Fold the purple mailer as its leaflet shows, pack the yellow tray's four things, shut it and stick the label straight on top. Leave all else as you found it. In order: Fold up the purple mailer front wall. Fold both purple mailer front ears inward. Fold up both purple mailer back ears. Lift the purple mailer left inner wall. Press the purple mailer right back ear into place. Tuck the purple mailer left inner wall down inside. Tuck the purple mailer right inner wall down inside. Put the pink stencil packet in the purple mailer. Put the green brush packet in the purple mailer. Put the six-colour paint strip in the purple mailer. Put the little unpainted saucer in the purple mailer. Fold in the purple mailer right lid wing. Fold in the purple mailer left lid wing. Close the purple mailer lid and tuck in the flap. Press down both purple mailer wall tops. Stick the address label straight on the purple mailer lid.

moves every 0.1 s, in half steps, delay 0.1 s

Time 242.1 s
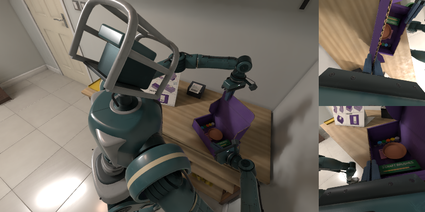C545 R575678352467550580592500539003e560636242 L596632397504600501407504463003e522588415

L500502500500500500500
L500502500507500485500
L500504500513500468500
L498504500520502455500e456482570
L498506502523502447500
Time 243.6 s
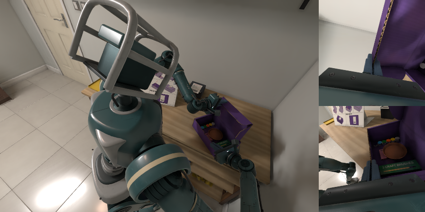C545 R575678352467550580592500538003e560636242 L595636397592512538489599495002e512596435

L508512503523502447512
L502504502506502491500
L498496502486500536519
L494486501476498561500
L492490499475500565509
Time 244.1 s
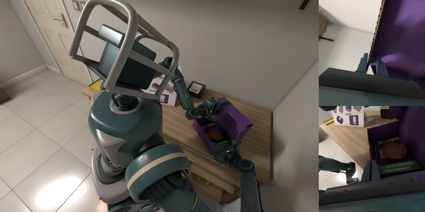C545 R575678352467550580592499538003e560636242 L596637397593500538500600500025e514604433

L490486498475500565500e474436520
L483480495476500563509e478432511
L470466487479498555500
L458456483480498545504
L451450480487500530500
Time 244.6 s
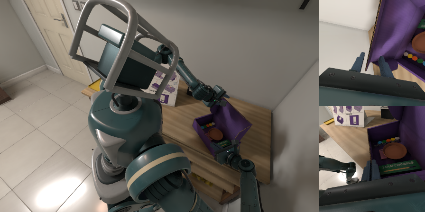C545 R575678352467550580592500538003e560636242 L591630395578554532450584480045e507588438

L450454482493500517500
L467472489
hold
hold
hold
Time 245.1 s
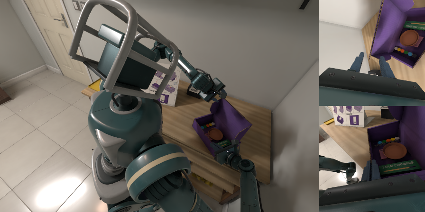C545 R575678352467550580592500538003e560636242 L582622392571564529441577476046e504580439

L521502485489500531532
L540502468478498559540
L545502459473500567540
L535506461474500561540
L529506468477500557540
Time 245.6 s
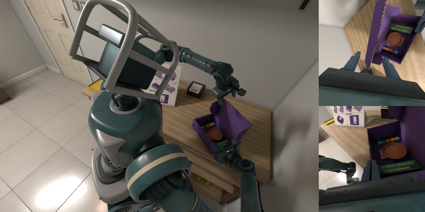C545 R575678352467550580592500539003e560636242 L590623385542589517417545467070e512580429

L520526475479500553536
L509562483480500551500
L503586494484500538500
L500596498493500519500e515546482
L488574498
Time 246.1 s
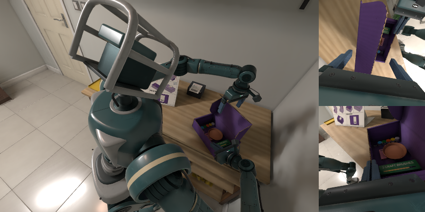C545 R575678352467550580592500539003e560636242 L593634380502600501407502464110e525590410

L471536491500498500500
L461510488
L456504483
L454508482497500508500
L452514482493500519500
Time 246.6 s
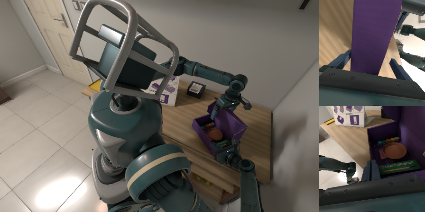C545 R575678352466550580592500539003e560636242 L585644377500600500407500463110e523593417

L454522482489500529500
L456528483487500532500
L460532483487500532500
L464536486489500529462
L475530490493500521500
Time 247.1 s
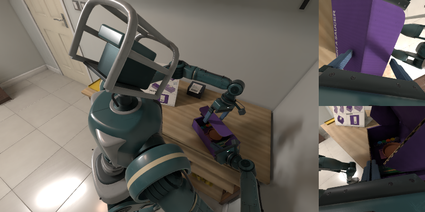C545 R575678352466550580592500539003e560636242 L574650373476597490410474464110e523599417

hold
L494504497
hold
hold
hold
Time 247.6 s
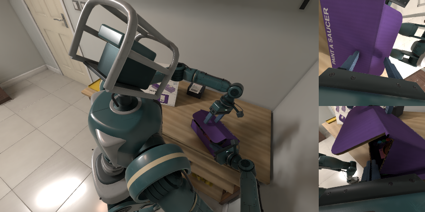C545 R574678351465550579591499541003e560636242 L572653373471595488412469464073e524602416

hold
R500500500500500500500
hold
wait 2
R500500500500500500500
hold
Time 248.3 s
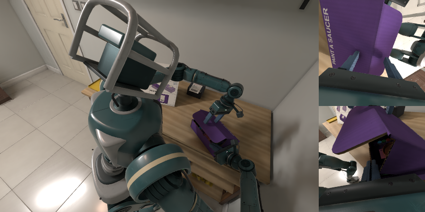C545 R573678351464550579591499542003e560636242 L572653372471595489412468464073e524602417

hold
L499502496
R502500500500502500517
hold
hold
hold
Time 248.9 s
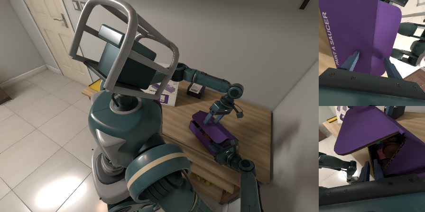C545 R573678351464550579591498542018e560636242 L571653372470595488412468465072e524602416

hold
R510492485497506504500
R524480463
R531472446
R532472442498498500493
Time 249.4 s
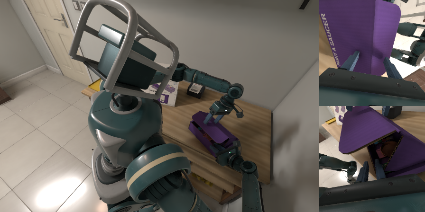C545 R576676348466550579592500539020e559634239 L572653372470595488412468465072e524602416

R542474444489496494500
R559474449475496490480
R579476464462498484500
R596480483451500478500e552466555
R601486512453500478500e564470583
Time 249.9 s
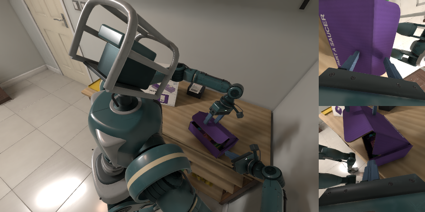C545 R589669334468564570591500541000e561627237 L572653372470595488412468465072e524603416

R599492540460500483500e562478605
R587500561470500487500e556484618
R579504574477500490500e546482627
R565508586483500495500
R553512596490500498500
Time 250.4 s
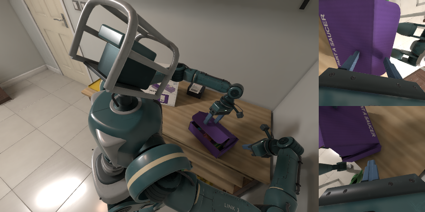C545 R614667344479587545591501541000e575621263 L572653372470595488412468465072e524603416

R529522598496500501500
R505534592502500502500
R485540583504500503500
R472542572506500503500
R466538559
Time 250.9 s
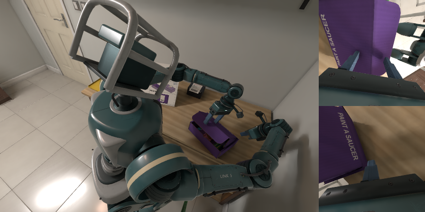C545 R620673367477588542591504541000e577621294 L572653372470595488412468465072e524603416

R466534549504502501500
R467528541
R468524537
R477516527
hold
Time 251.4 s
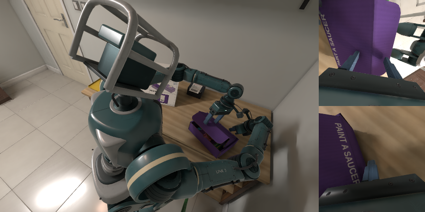C545 R611681380476587544591504541000e574626300 L572653372470595488412468465072e524603416

R498500502
hold
hold
R488500498500490500500e502494498 L499508496503490492500
R476500498500482500500 L495514491509478483500
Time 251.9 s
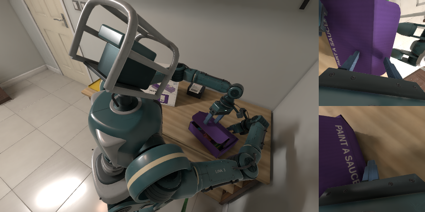C545 R610682381477587544591504541000e574627300 L572653372470595488412468465072e524603416

R468498499500478498500 L496516489512472478500
R470500497500480500500 L496516489512474478497
R480500497500488500500 L497518493514484474500
L498520498517494470494
L500518500519500469500
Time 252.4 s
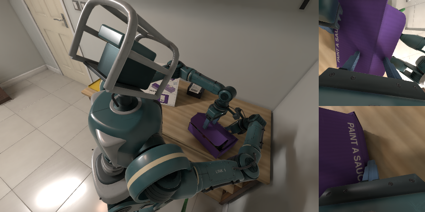C545 R603682381471587540584503554000e574627299 L571657370491599494417489446070e521601423

L504514503519500469493
R500502500 L507512505519500469500e498478502
L509510506521500469494
L509510506521500469500
L509510506522500467493
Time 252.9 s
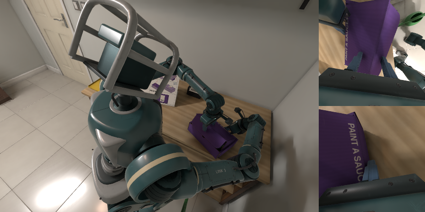C545 R603682381471587540584503554000e574627299 L571660370519597512419522446053e519597424

L509512508522500467500
L509512508521500469500
L505512505516500476500
L502514500511500484500
L500516500508500487500
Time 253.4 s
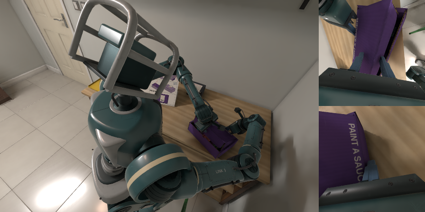C545 R603682381471587540584503554000e574627299 L572663371543586528428551453047e521595421

L500516500508500489500
L500516500508500491500
L500516500508500491500
hold
hold
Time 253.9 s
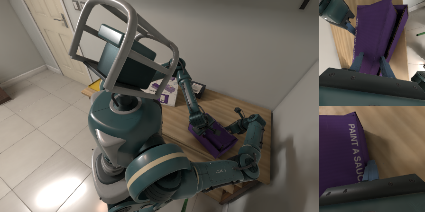C545 R603682381471587540584503554000e574627299 L571667370551580533433560456047e522597419

L504502503
hold
L502502502500500498513
L498508500503500496500
L492514497503500496516
L489518494499500504500
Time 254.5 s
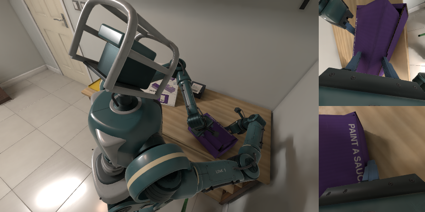C545 R603682381470587540584503555000e574627299 L571668369552578533434562457064e523598418

L485518492494500513504
L483522491486500524500e494504513
L483526491480502533500
L485528493478500537500
L487528494478500537500
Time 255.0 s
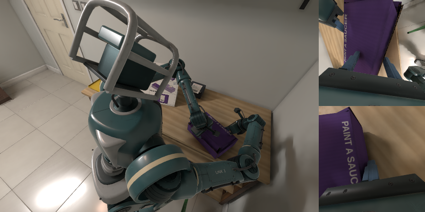C545 R603683381470587540584503554000e574627299 L568670368542587527427550453070e522599420

L493522495478500533500
L495524495481500529500
L498518498489500518500
L500510500
L500506500
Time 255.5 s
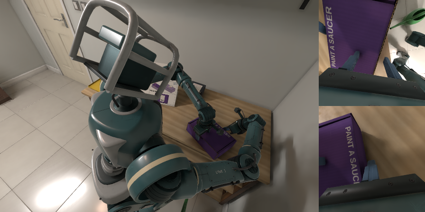C545 R603682381470587540584503554000e574627299 L566676367517598511418520447071e520605423

L500506500
hold
L500506500
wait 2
R509478491 L496478501
R517454482 L493450507500500502492
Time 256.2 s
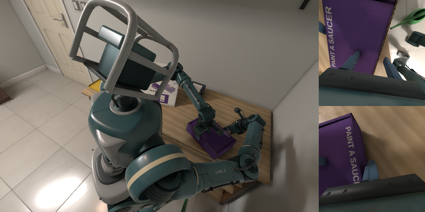C545 R603682381471587540584503554000e574627299 L566676367518598511418521447071e520605423

R523440469 L492432525
R521444461497498495500 L494438548499500504472
R515452448486500488500e516462454 L507462572499498506500e470474546
R504462440477502478500 L516484586499498508469e469488542
R493476430469502469500 L524496591498500510500e472498536
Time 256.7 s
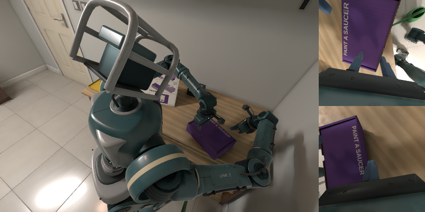C545 R608669372474589537584502554000e577620292 L565663376515598511417519447045e515598431

R486486427462502461500 L524500591498500510471e475504530
R483494430462502459500 L523502593500498510500e475506528
R486502439465502464500 L520506586501498508483e480504521
R491522456476500476500 L515530557
R494540477486500488500 L508548526500500502500
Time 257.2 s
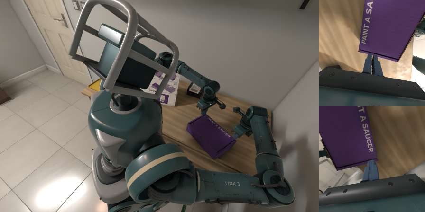C545 R605666356503599511584492554000e579611278 L570663397507599510417512446004e509598439

R497532491 L503538507
hold
L500500500
hold
R500502500 L500502500
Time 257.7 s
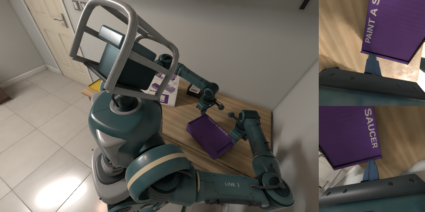C545 R604671351512599502583489554000e579613278 L572670403506599510416510446000e508602439

R500510502498502500500 L504510503500502500500
R500520502 L505520505
R498524500 L503524505
R497522495500502500500 L500522502502502498500
R497520493 L496520499
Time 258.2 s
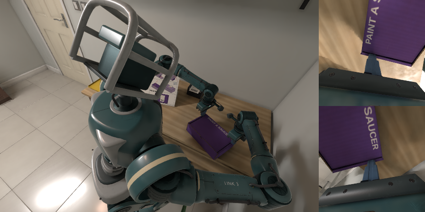C545 R604675351511599501584490554000e579615278 L572673404506599510416510447000e509604439

R495528493 L494526501500500500500
L492528501
R495528491
hold
hold
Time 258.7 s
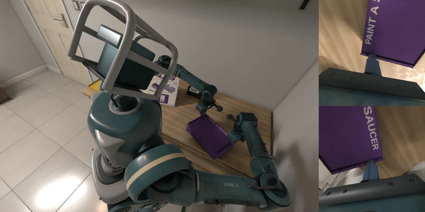C545 R604675351513599502584487553000e579615278 L572673404509599510416513447000e508604439

R497504495 L496506499
R498474500495500503530 L500484500
R502432502 L504450501
R501400504e505450505 L502416500500496500500e498456502
R500428502 L488400502498482500500e489442506
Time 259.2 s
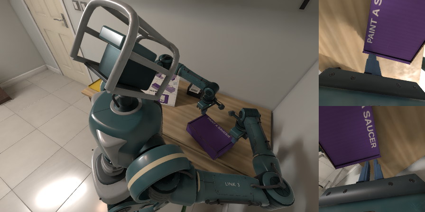C545 R604666351512599501584489553017e579613278 L573667403507599510416511447000e508603439

R500474502 L473400504498464502500
L449414504496446501500
L427432502494434501500
L407450501494428501500
L399464500494426499500e437476540
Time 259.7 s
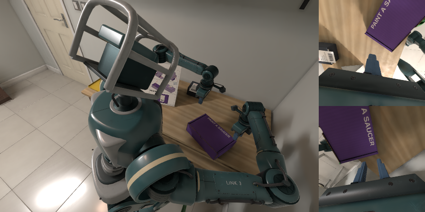C545 R604660352512599501584489553030e579608278 L563646404503600509440509421000e501590444

L395474499494426499500e429478541
L391480499494426499500
L389486498494428501500
L387488500494428501500
L388490506494430499500
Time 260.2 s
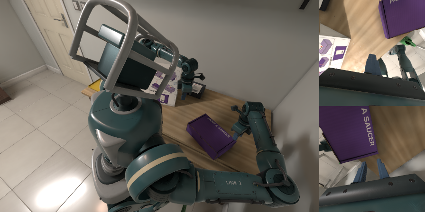C545 R604660352512599501584490553030e579608278 L532639404500600504507504400000e483586454

L395492509494436499500
L434496506496460499500
L475498502498484502500
L498500500
hold
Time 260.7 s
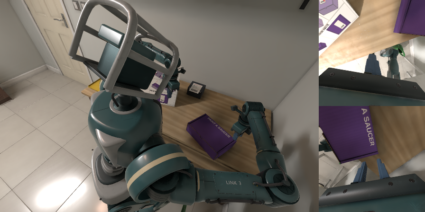C545 R604660352512599501584490553030e579608278 L515637405500600500543500410000e465587460

B500500501
B497504510
B491509526
R498498502 B484516544
B479520557
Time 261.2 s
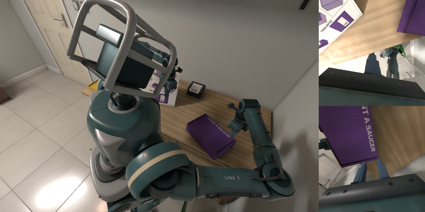C545 R600660359512599501582490557030e579608283 L509637408500600500547500412000e459587461

B476523565
B475523566
B478522561
B482518550
B488512535
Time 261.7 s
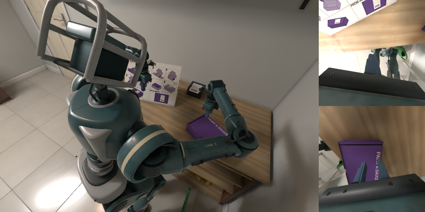C545 R575660390511599504568490572030e570608313 L476637419500600500564500423000e414587460

B494505516
hold
hold
hold
hold
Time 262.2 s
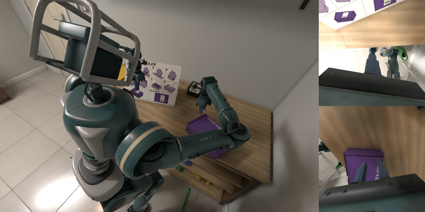C545 R568660398511599504564490576030e567608321 L467637421500600500569500427000e402587458

hold
hold
R499498544525496484500
R496494588550492468500
R493488608561490459500
R493486608561492459500
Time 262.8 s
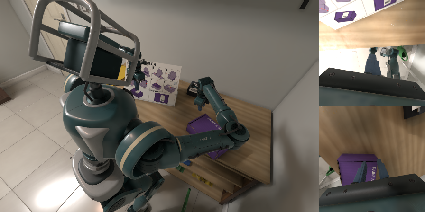C545 R567659407522595521559470575030e567609321 L466637421500600500569500427000e402587458

R491484608563490460500
R489482608563490460500
R487480605563490460500
R485478605563490460500
R485478603564490458500
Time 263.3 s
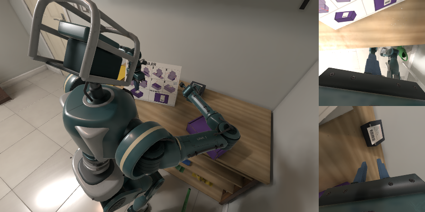C545 R565655435546557567533418547030e564619327 L466637421500600500569500427000e402587458

R485478593559490461500e458560548
R487486557539492474500e473532532
R493492521
hold
hold
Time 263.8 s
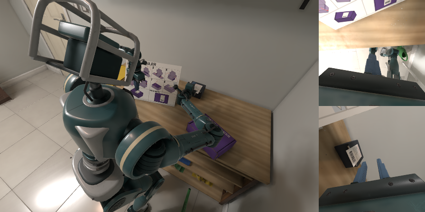C545 R562651453550514585507401512030e557630335 L466637421500600500569500427000e402587458

hold
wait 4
R502532502
R501564504
R499582504
R501578506
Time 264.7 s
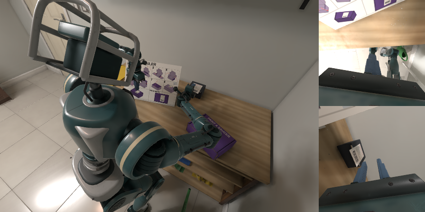C545 R562657453550514585507401512030e555634336 L466637421500600500569500427000e402587458

R504572511e473532516
R509564518e470524522
R516542529e469514529
R519524535e470504534
R521508536
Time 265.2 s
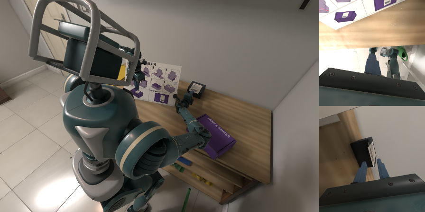C545 R564674457550514585507401512030e547641340 L466637421500600500569500428000e402587458

R519502531
R516500527
R514500525
R508500515
hold
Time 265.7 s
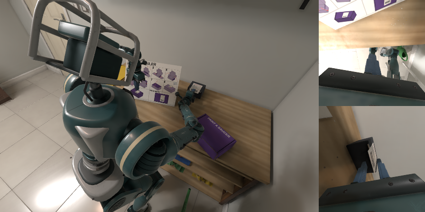C545 R569676466550514585507401512030e541641349 L466637421500600500569500427000e402587458

hold
R500500500500500500470
hold
hold
hold
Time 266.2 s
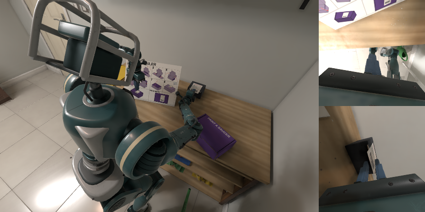C545 R569675466550514585507401512015e540640349 L466637421500600500569500427000e402587458

hold
hold
R500508500500500502500
hold
hold
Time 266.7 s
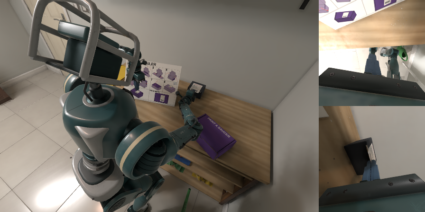C545 R569675466550513585506401511000e540640349 L466637421500600500569500427000e402587458

hold
R500494500
R500478500
R500456500
R500440498
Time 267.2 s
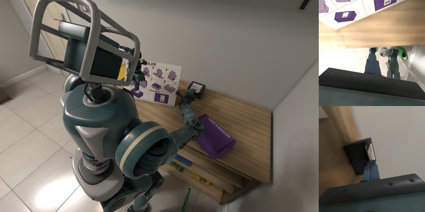C545 R569673466550514585507401512000e541640349 L466637421500600500569500428000e402587458

R499420492e541456482
R495406479500500502500e551448472
R489424445502502502500e557464448
R482460414502504502500e554488428
R482498396500504500500e546506416
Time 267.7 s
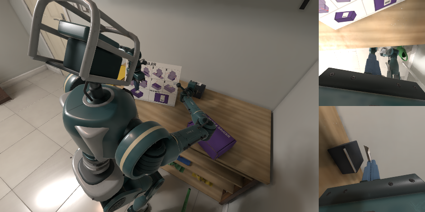C545 R568654461551514585508401511000e552630342 L466637421500600500569500428000e402587458

R484522400498504498500e533516420
R490522436
R496510475
hold
hold
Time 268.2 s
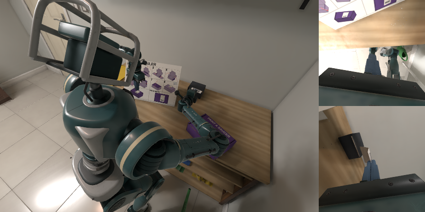C545 R564655442553514584508401512000e560632326 L466637421500600500569500428000e402587458

R500502500
hold
R500502500
R500502500
hold
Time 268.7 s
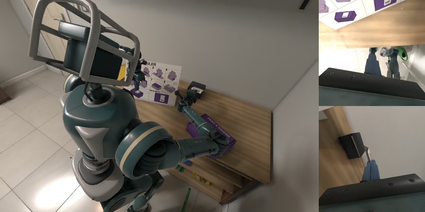C545 R564655442553514584508401512000e560632326 L466637421500600500569500428000e402587458

hold
hold
B500500496
B497501485
B494502469
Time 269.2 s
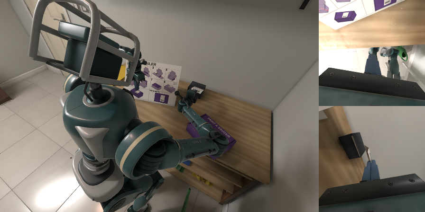C545 R564655441553514583508401512000e560632326 L467637421500600500569500427000e402587458

B491503453
B490503440
B488504432
B487504428
B487505429
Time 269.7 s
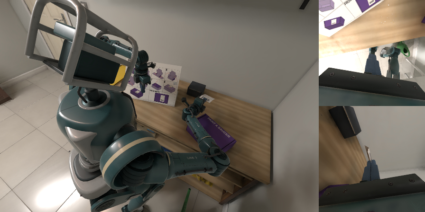C545 R576655421565514575510401510000e553632304 L476637415500600500557500418000e420587462

B489504434
B490504444
B493503457
B495502473
hold
